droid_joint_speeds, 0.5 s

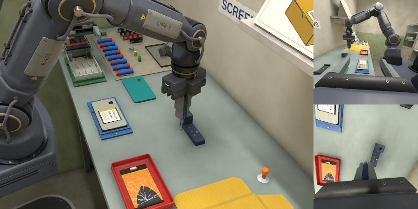R joints 25 23 17 97 -31 61 -90, 455 -336 97, 0 -1 -100, 99 11 0, 12. L joints 20 37 2 110 53 89 -148, 371 100 164, -20 -98 0, -98 20 0, 94. Torso joints 499. Base. Camera -14 -908 640, 46 68 -58, 83 -55 1

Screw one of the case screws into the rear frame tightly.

[-0.06, -0.31, 0.35, 0.71, -0.07, -0.19, -0.99, 1.00, 0.00, 0.00, 0.00, 0.00, 0.00, 0.00, 0.00, 0.15, 0.000, 0.000, 0.000, 0.000]
